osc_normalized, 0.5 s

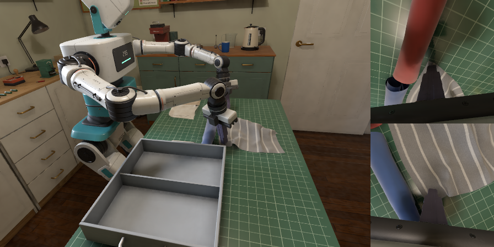R 609 -192 16, 17 21 -96, 79 -62 0, 0. L 624 48 17, 15 -31 -94, 90 44 0, 0. Base. Camera 589 -904 508, -17 85 -50, 98 17 -5

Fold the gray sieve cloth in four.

[-0.034, -0.121, 0.000, 0.003, -0.005, 0.050, 1.00, -0.034, -0.126, -0.001, 0.001, -0.001, 0.029, 0.97, 0.000, 0.000, 0.000]
